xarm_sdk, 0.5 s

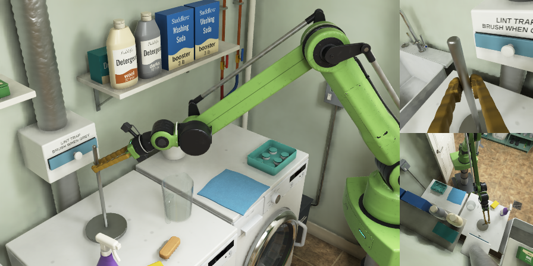R 1031 -106 284, 86 -11 -50, -12 -99 1, 12. Camera 787 1057 1076, -7 -86 -50, -100 8 0
arm.set_servo_cartesian([1030.9, -106.1, 283.9, 178.8, -60.3, -6.0])
arm.set_gripper_position(111)

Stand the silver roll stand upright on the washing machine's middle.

arm.set_servo_cartesian([1028.6, -105.2, 310.8, 179.3, -60.2, -6.4])
arm.set_gripper_position(4)
